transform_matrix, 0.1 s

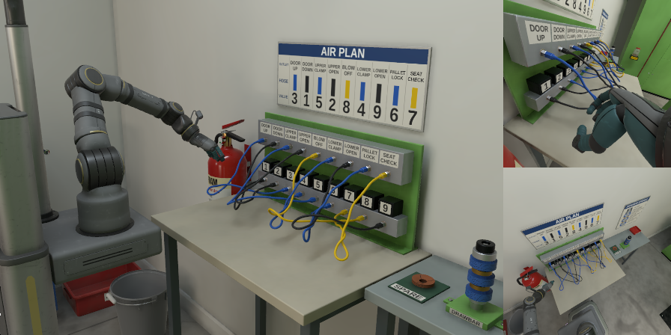R 500 118 997, 55 3 -84, 0 -100 -3, 14, tips 14 21 91, 14 58 92, 5 37 62. Base. Camera -356 -1190 1426, 58 77 -28, 80 -60 0
matrix: 0.838 0.005 0.545 0.500 -0.015 -0.999 0.031 0.118 0.545 -0.035 -0.838 0.997; gripper: 0.014; thumb: 0.014 0.021 0.091; index: 0.014 0.058 0.092; middle: 0.005 0.037 0.062
base: 0.000 0.000 0.000

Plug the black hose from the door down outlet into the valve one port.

matrix: 0.873 0.008 0.487 0.459 0.005 -1.000 0.007 0.118 0.487 -0.004 -0.873 1.030; thumb: 0.013 0.021 0.091
